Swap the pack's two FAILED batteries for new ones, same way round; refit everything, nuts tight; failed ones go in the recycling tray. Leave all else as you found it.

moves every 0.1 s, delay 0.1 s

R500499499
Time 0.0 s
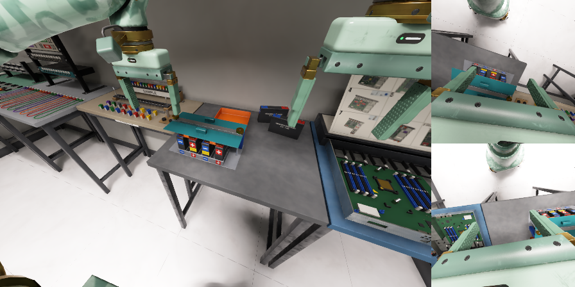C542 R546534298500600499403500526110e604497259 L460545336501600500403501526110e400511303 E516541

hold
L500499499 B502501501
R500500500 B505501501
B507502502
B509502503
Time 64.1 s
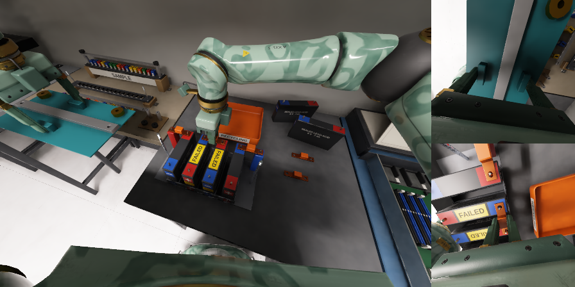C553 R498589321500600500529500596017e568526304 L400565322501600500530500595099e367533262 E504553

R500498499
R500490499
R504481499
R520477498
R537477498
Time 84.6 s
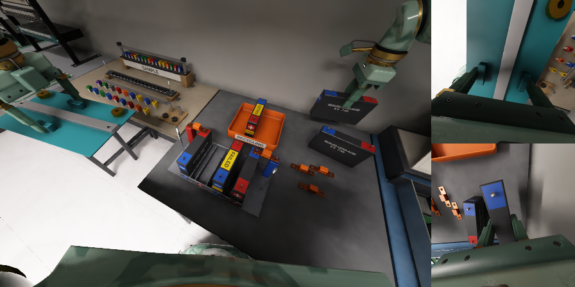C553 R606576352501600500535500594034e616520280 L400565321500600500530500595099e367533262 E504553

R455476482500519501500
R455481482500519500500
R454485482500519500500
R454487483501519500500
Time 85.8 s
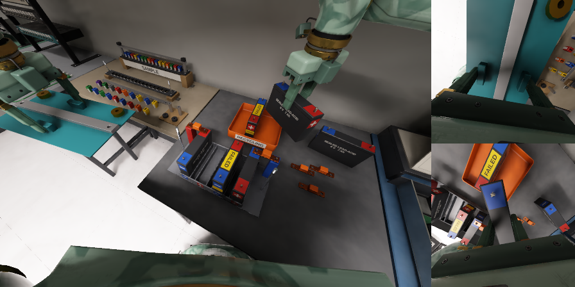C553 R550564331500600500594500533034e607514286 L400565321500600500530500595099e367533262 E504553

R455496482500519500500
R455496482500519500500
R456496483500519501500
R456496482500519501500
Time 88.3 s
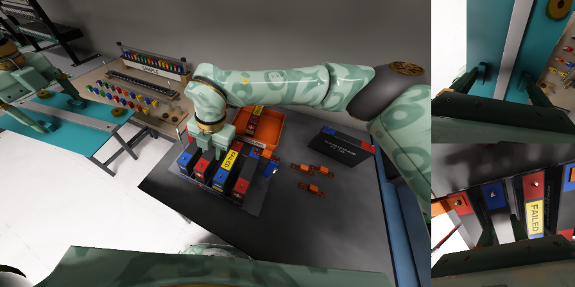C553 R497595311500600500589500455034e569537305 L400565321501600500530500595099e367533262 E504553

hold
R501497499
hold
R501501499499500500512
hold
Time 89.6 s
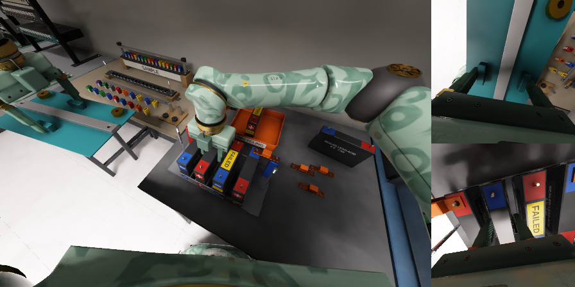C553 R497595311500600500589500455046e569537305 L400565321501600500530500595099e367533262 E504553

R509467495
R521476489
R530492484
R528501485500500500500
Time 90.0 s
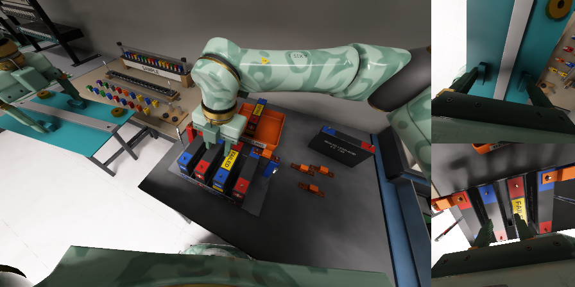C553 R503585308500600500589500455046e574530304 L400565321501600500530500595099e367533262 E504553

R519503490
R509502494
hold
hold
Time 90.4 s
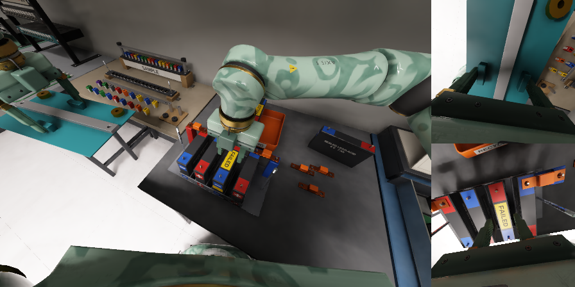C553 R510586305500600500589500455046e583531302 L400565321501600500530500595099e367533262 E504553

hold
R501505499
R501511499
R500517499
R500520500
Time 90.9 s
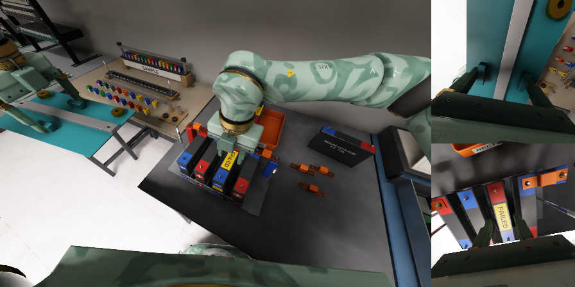C553 R510588304500600500589500455046e583533302 L400565321501600500530500595099e367533262 E504553

R500519499
R501514499
R501508499
hold
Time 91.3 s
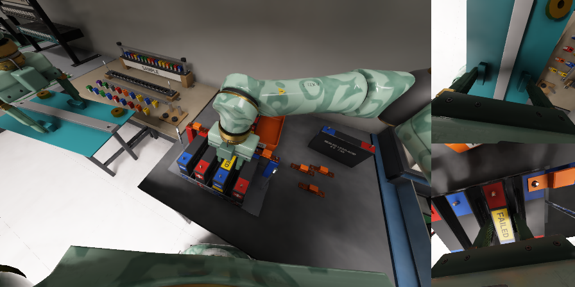C553 R510596304500600500589500455046e583537303 L400565321501600500530500595099e367533262 E504553

hold
R500499500500500500460
R500499500500500500460
R500499499500500500466
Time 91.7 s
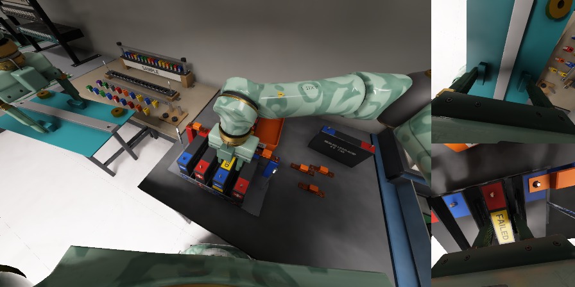C553 R510597305500600500589500455034e583538303 L400565321501600500530500595099e367533262 E504553

hold
R500497499
R500490499
R500479499
R500462499
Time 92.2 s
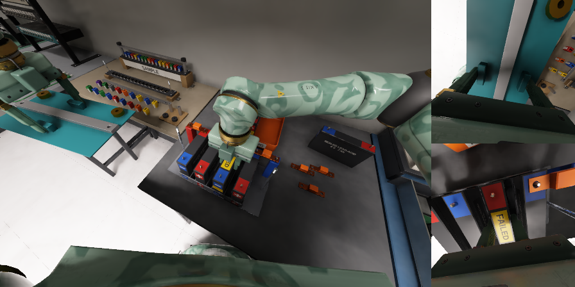C553 R510596304500600499589499455034e583537302 L400565321501600500530500595099e367533262 E504553

R501450500
R506442505
R512446512
R522457522
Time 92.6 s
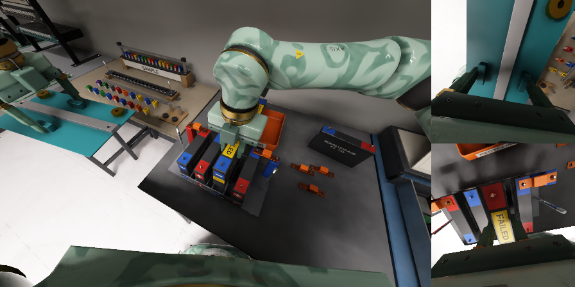C553 R511578305500600499589499455034e583526301 L400565321501600500530500595099e367533262 E504553

R531471530500500501500
R536481536500499501500
R537488538
R537492538
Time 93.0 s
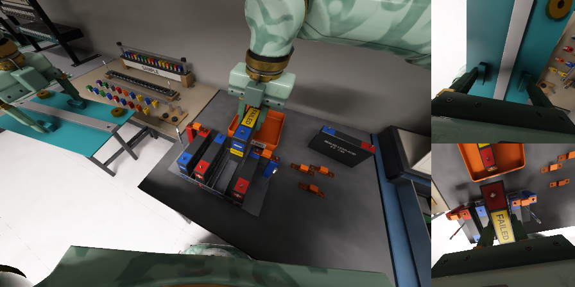C553 R523566318500600498590500456034e592518296 L400565321501600500530500595099e367533262 E504553

R538495539501500500500
R538497539
R538498538501499500500
R538497538
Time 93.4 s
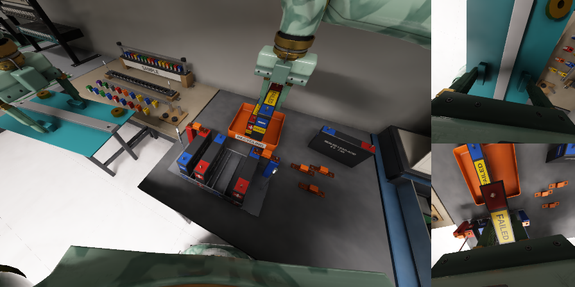C553 R538565334499600498590500457034e598517293 L400565321501600500530500595099e367533262 E504553

R535497535
R527497527
R518497518
R509496509501499499500
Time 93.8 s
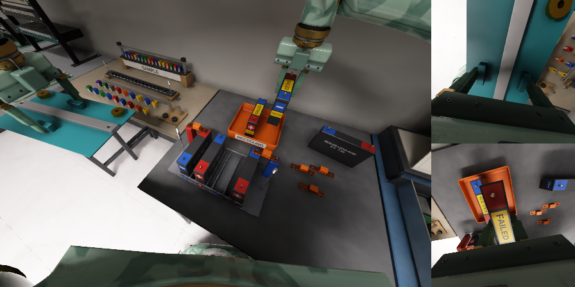C553 R553566349499600499591500458034e598517293 L400565321500600500530500595099e367533261 E504553

hold
hold
hold
hold
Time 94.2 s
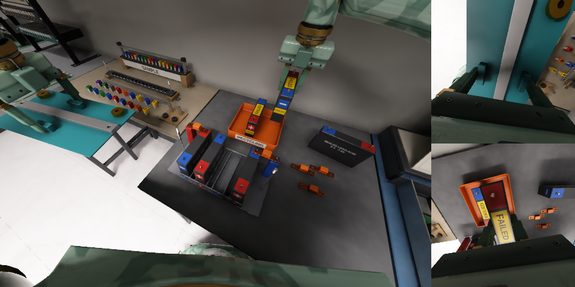C553 R555566352500600499591500458034e597517293 L400565321501600500530500595099e367533261 E504553

hold
R500495497
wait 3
R500503499
R500511499
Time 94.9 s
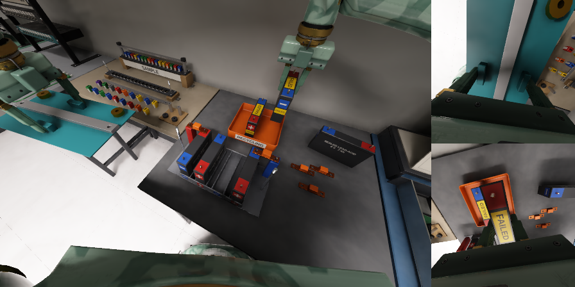C553 R555566352500600499591500458034e597517293 L400565321501600500530500595099e367533262 E504553

R500518499
R500521499
R500523498
R500523498
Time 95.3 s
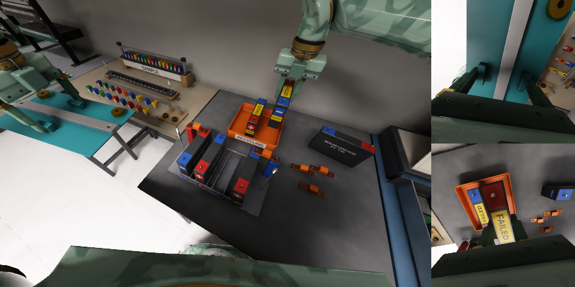C553 R555576352500600499591500458034e599523294 L400565321501600500530500595099e367533261 E504553

R500522498
R500522498
R500522498
R500521498
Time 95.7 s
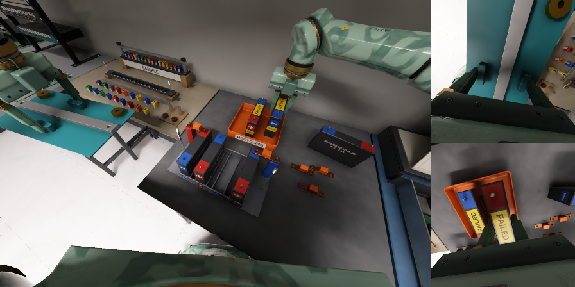C553 R555587352500600499591500458034e599528295 L400565321501600500530500595099e367533261 E504553

R500518499
R500514499
R500505498
R500498498
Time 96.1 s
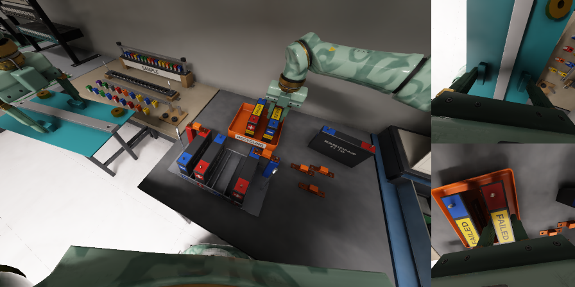C553 R555597352500600499591500459034e599534295 L400565321501600500530500595099e367533261 E504553

hold
hold
R500500499500500501512
hold
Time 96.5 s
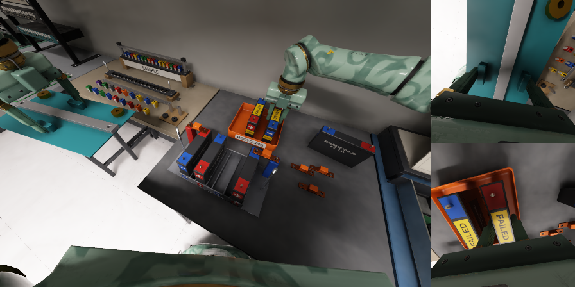C553 R555597352500600499591500459034e599534295 L400565321501600500530500595099e367533262 E504553

R500500498500500500500
hold
R501500499
hold
R501496499
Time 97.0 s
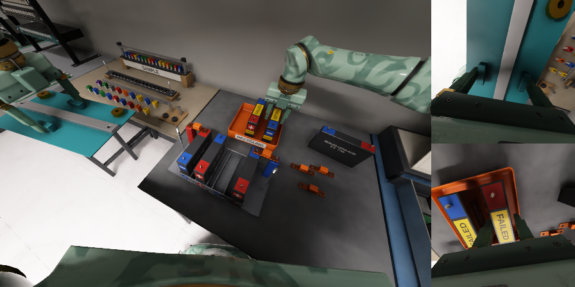C553 R555597352500600500591500459046e600534295 L400565321501600500530500595099e367533262 E504553

R500488499
R502476498500499500500
R506465496500496500500
R515463491500488500500
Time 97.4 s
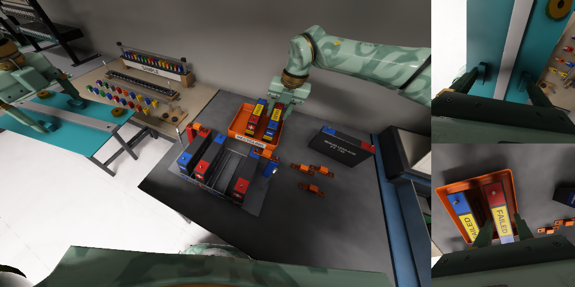C553 R556590352500600499592500460046e600531295 L400565321501600500530500595099e367533262 E504553

R528469484500478500500
R539481479500471500510
R543492476500468500500
R544501476500467500500
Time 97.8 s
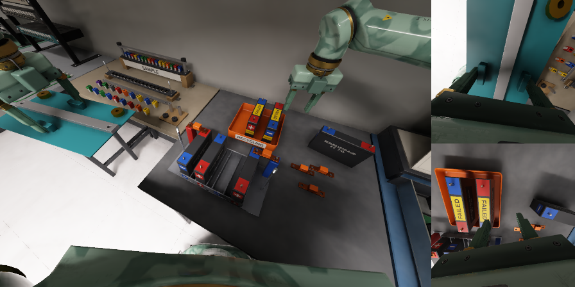C553 R568579345500600500600500493056e609524288 L400565321501600500530500595099e367533262 E504553

R544506476500466500500
R544509476500466499500
R544509477500467499500
R544510477500467500500
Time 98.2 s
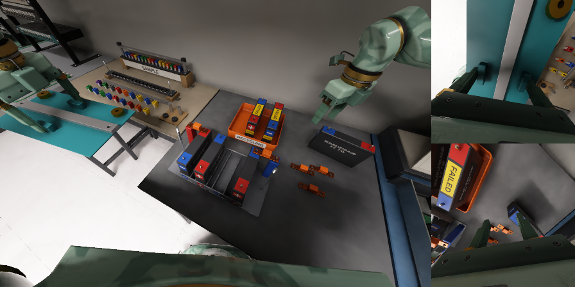C553 R587582335500600500591500541056e622524274 L400565321501600500530500595099e367533262 E504553

R542509478500468500500
R535508480500473500500
R525506486500480499500
R515503492500488499500
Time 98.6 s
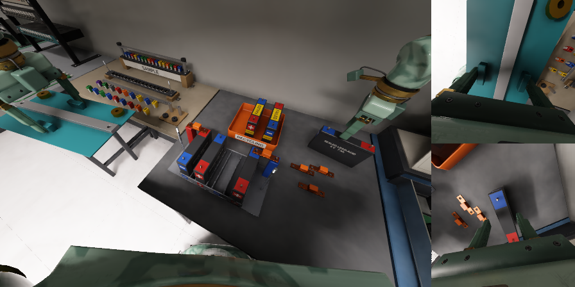C553 R603586327499600500566500575056e631526261 L400565321501600500530500595099e367533262 E504553

hold
R501500498
hold
R500499499500500500500
hold
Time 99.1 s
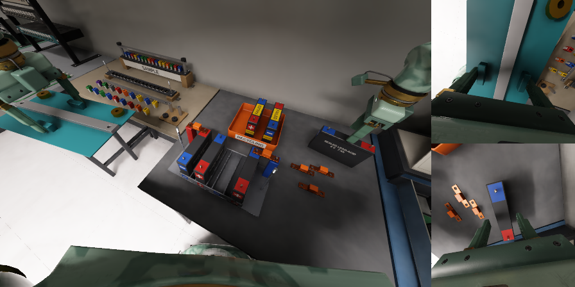C553 R606587326500600500560500580056e632527258 L400565321501600500530500595099e367533262 E504553

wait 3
R501500500
hold
R500500500
hold
hold
R500505498
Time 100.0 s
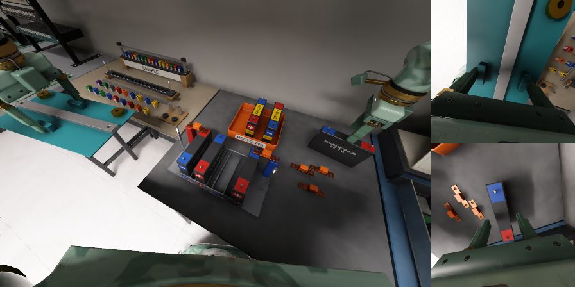C553 R606587326500600500560500580056e632527258 L400565321501600500530500595099e367533262 E504553

R500512498499500501500
R500518498
R500520499500500500500
R500518499
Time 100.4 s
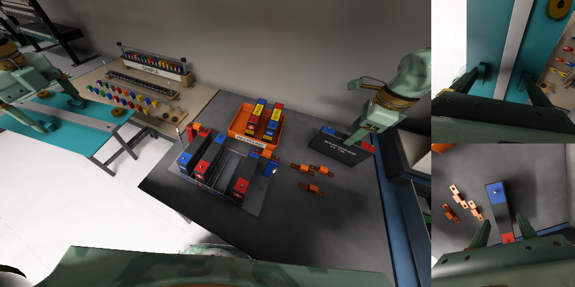C553 R606591326499600499560501580056e632529259 L400565321501600500530500595099e367533262 E504553

R500514499
R500507499
R501502500
hold
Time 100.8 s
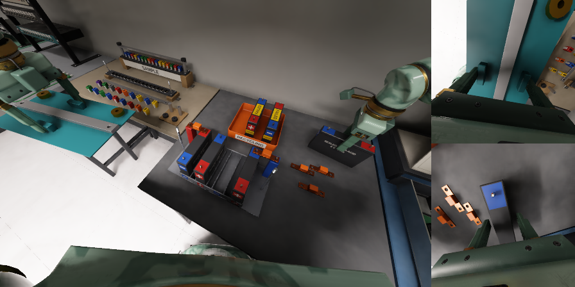C553 R606598325500600499560501580056e632531259 L400565321501600500530500595099e367533262 E504553

R500499499500500500460
R500499499500500500460
R500499499500500500460
hold
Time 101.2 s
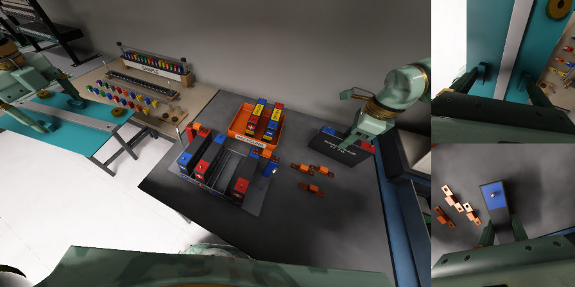C553 R606598326500600499560501580033e632531259 L400565321501600500530500595099e367533262 E504553

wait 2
R499490499
R497480499500498500500
R487464498501493500500
R476450494501488500500
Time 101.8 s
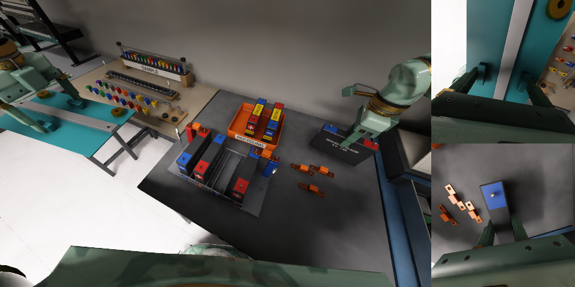C553 R605593325500600499558501581034e632530258 L400565321500600500530500595099e366533261 E504553

R466449492501483500500
R458457491501479500500
R453466490501476500500
R450471489501474500500
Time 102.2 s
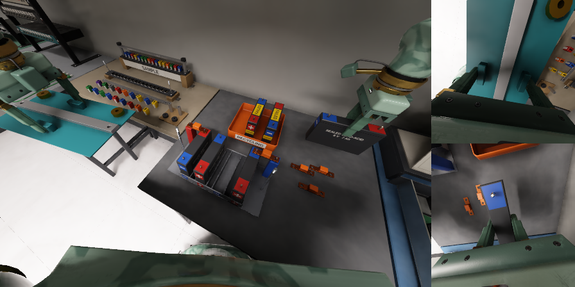C553 R590576322500600499534500594034e630523260 L400565321500600500530500595099e367533262 E504553

R449475488500474500500
R447477488500473500500e482481521
R446480488500472500500e478482524
R446482488500472500500e476482524
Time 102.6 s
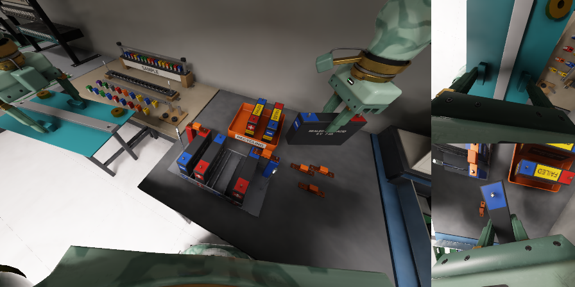C553 R568567317500600500495500600034e624516268 L400565321500600500530500595099e367533262 E504553

R446484488500472501500e473484525
R446486487501472501500e470485525
R446488487501472500500e466486526
R446491487500472500500e462487526
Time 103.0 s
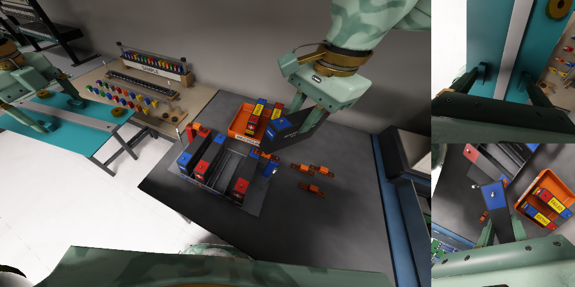C553 R545562312500600500455500589034e612510279 L400565321500600500530500595099e367533262 E504553

R445495488500471500500e459491526
R445501488500471501500e457495525
R449511489501474501500e458501523
R454521490500477500500e459507522
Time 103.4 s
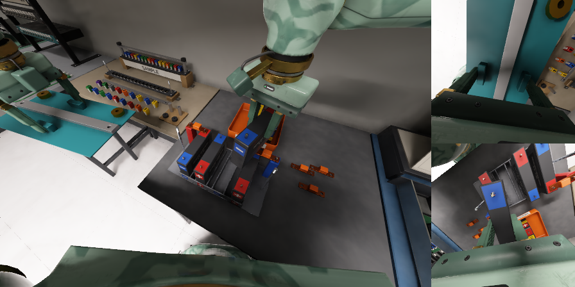C553 R522563307500600499422500563034e595506290 L400565321500600500530500595099e367533262 E504553

R469534493500484500500e470517519
R482542496500491501500e483522514
R494535497500496501500
R499522499
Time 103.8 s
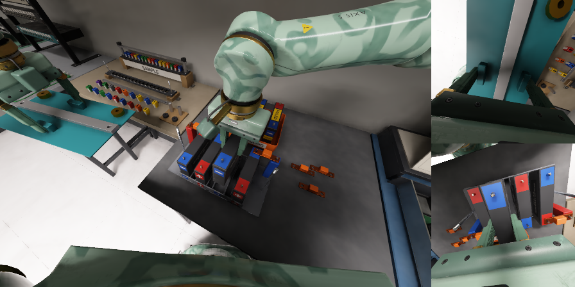C553 R510580304500600499411500545034e583513298 L400565321501600500530500595099e367533261 E504553

R500509499
hold
R500496499
hold
R500497499
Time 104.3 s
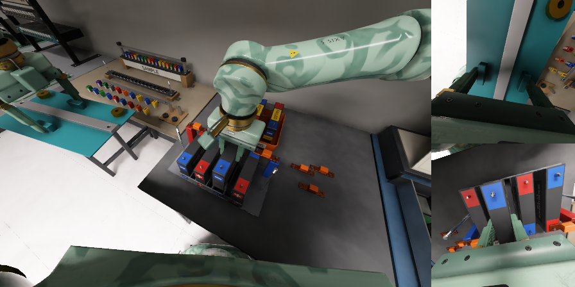C553 R510585304500600499411500545034e582517300 L400565321501600500530500595099e367533262 E504553

R500501499
R500506498501500499500
R500509498
R500510499
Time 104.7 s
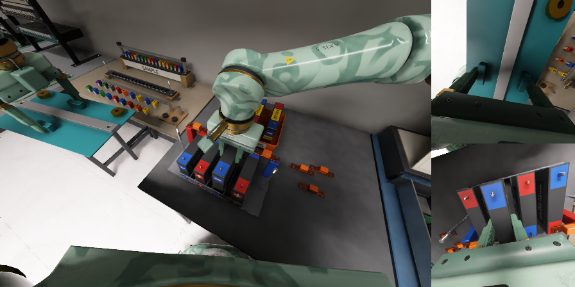C553 R510587304500600500411500545034e581518300 L400565321501600500530500595099e367533262 E504553

R501512499
R501513499
R501514500
R500509500
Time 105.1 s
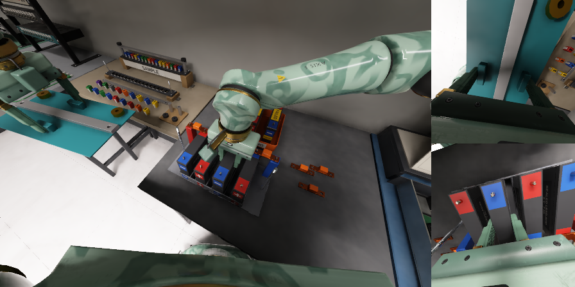C553 R510594304500600500411500545034e581522302 L400565321501600500530500595099e367533262 E504553

R500501499
R501497499
hold
hold
R500500499501500500512
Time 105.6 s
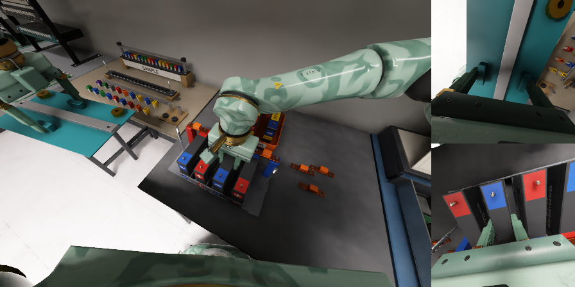C553 R510597304500600499411500545034e581524302 L400565321501600500530500595099e367533262 E504553

hold
hold
hold
R501500499
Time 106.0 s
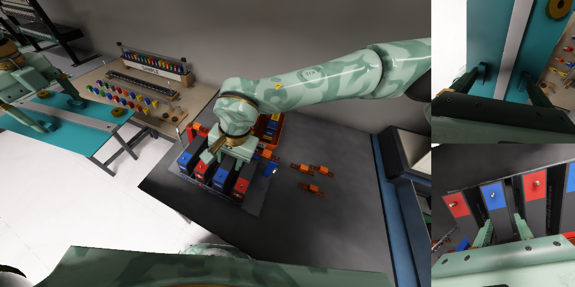C553 R510597304500600500411500545046e580524302 L400565321501600500530500595099e367533262 E504553

hold
R501495499
R500488499
R500476499
R500462499
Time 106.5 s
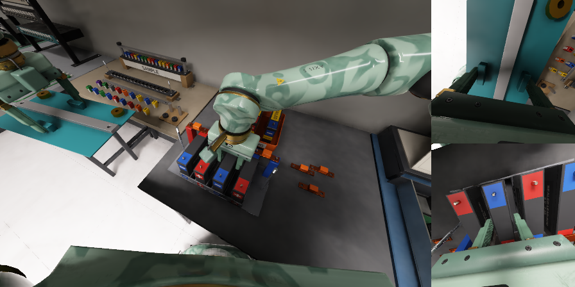C553 R510593304500600500411500545046e581522302 L400565321501600500530500595099e367533262 E504553

R509457500500505500500
R523462501500515500500
R537476501500525500500
R546490501499532500500
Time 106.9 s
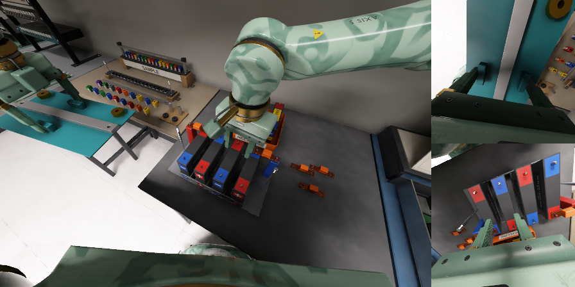C553 R516577305500600501418499558046e586513298 L400565321501600500530500595099e367533262 E504553

R550501502499535500488
R550508503500535500500
R550512502500535499500
R550514502500535499500
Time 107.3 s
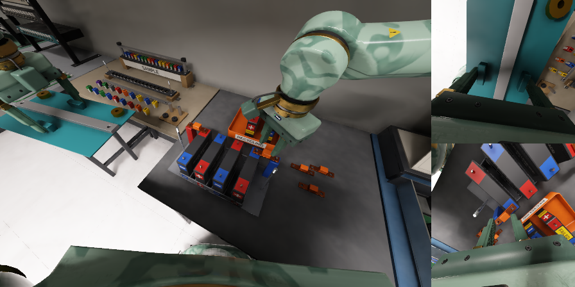C553 R537578306499600500457500590034e605515288 L400565321501600500530500595099e367533262 E504553

R549516502500534500500
R548519503500533500500
R547522502500532499500
R544525502500530499500
